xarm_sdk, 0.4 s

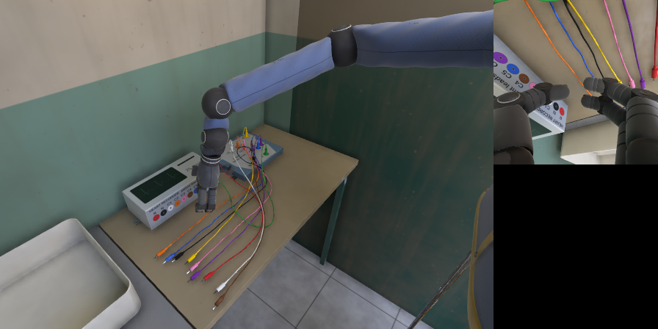R 840 10 112, 19 19 -96, -77 64 -2, 19, tips 0 -21 158, 15 20 160, -15 20 160. Base. Camera 309 452 778, 48 -64 -60, -81 -59 -2
arm.set_servo_cartesian([840.3, 9.7, 112.4, -178.5, 15.3, -129.6])
arm.set_gripper_position(104)
arm.move_thumb(0.0, -21.2, 158.5)
arm.move_index(15.2, 20.3, 160.3)
arm.move_middle(-15.2, 19.7, 160.3)
base.move(0.0, 0.0, 0.0)

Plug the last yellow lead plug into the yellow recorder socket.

arm.set_servo_cartesian([799.1, 103.1, 97.4, -170.9, 18.6, -103.4])
arm.move_thumb(0.0, -21.0, 158.6)
arm.move_index(15.2, 20.4, 160.3)
arm.move_middle(-15.2, 19.9, 160.2)
base.move(-0.1, 0.2, 0.0)
